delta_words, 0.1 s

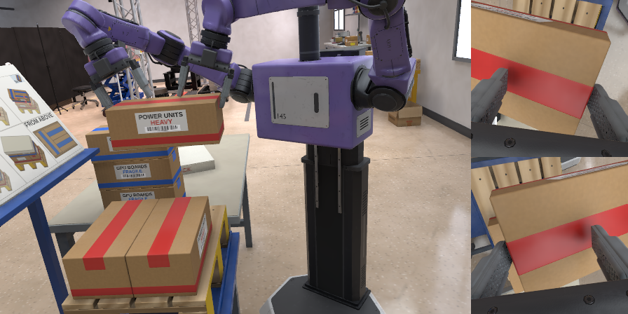R -276 137 905, 35 94 -1, 93 -35 -6, 94. L -96 139 895, -34 94 1, 94 34 -5, 94. Base. Camera 565, -3 32 95, 100 9 0

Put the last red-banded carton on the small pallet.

R left 5 down 13 away 22 tipnear 1 ccw 1 tipright 2 L left 27 down 11 away 24 tipaway 1 ccw 1 tipleft 3
